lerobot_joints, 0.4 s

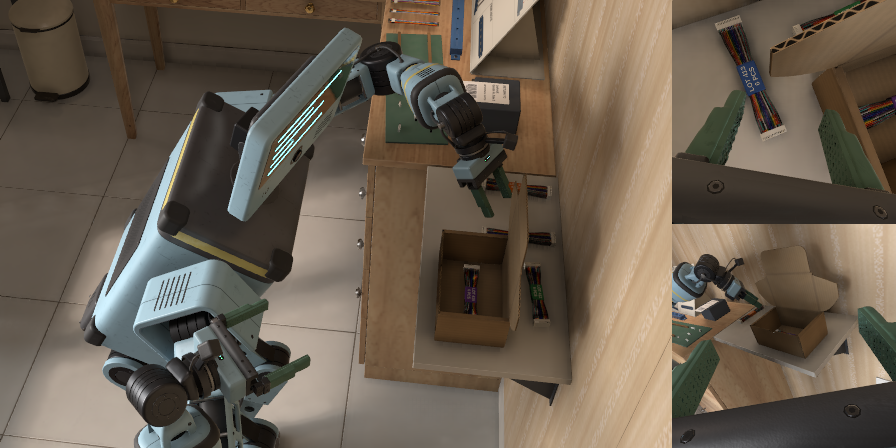R joints 60 59 70 134 -55 96 25, 229 -367 314, 75 65 -7, 65 -76 -6, 110. L joints 129 43 -78 103 -96 78 28, 590 152 117, 47 -27 -84, -54 -84 -3, 59. Torso joints 374. Base. Camera 394 -1141 1417, -7 67 -74, 99 11 1
{"right_j1.pos": 60.3, "right_j2.pos": 59.2, "right_j3.pos": 70.3, "right_j4.pos": 134.3, "right_j5.pos": -55.4, "right_j6.pos": 96.1, "right_j7.pos": 25.1, "right_grip.pos": 100, "left_j1.pos": 128.7, "left_j2.pos": 42.5, "left_j3.pos": -78.4, "left_j4.pos": 102.8, "left_j5.pos": -96.4, "left_j6.pos": 77.8, "left_j7.pos": 28.4, "left_grip.pos": 54, "t1.pos": 374.0, "forward.pos": 0.0, "left.pos": 0.0, "turn_left.pos": 0.0}

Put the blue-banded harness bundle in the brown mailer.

{"right_j1.pos": 60.4, "right_j2.pos": 59.3, "right_j3.pos": 70.4, "right_j4.pos": 134.2, "right_j5.pos": -55.2, "right_j6.pos": 96.2, "right_j7.pos": 25.2, "right_grip.pos": 100, "left_j1.pos": 124.8, "left_j2.pos": 41.3, "left_j3.pos": -81.5, "left_j4.pos": 99.0, "left_j5.pos": -105.8, "left_j6.pos": 75.4, "left_j7.pos": 40.2, "left_grip.pos": 54, "t1.pos": 373.9, "forward.pos": 0.0, "left.pos": -0.1, "turn_left.pos": 0.0}
